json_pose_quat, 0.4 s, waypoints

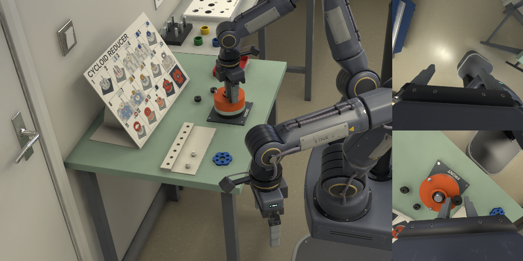R 449 -150 98, -1 0 -100, -67 74 1, 32. L 202 461 200, 0 0 -100, 47 -88 0, 110. Base. Camera -10 1367 1186, 29 -74 -61, -95 -30 -9
{"right": {"position": [0.449, -0.150, 0.098], "rotation": [0.002, 0.361, -0.932, -0.003], "gripper": 0.032}, "left": {"position": [0.202, 0.461, 0.200], "rotation": [0.002, 0.970, 0.244, 0.001], "gripper": 0.110}, "base": [0.000, 0.000, 0.000]}

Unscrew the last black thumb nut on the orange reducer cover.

{"right": {"position": [0.449, -0.151, 0.098], "rotation": [0.002, 0.364, -0.931, -0.003], "gripper": 0.012}}
